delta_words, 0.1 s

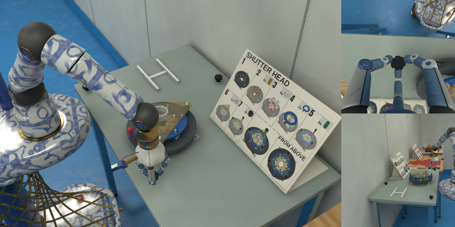R -93 907 682, 1 100 -1, -4 1 100, 28, tips 0 -22 146, 19 11 146, -19 11 146. Base. Camera 994, -3 69 73, 100 4 0

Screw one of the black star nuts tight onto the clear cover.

R right 4 up 29 away 33 ccw 19 close 15t500510496i489493495m512493494 B500500500
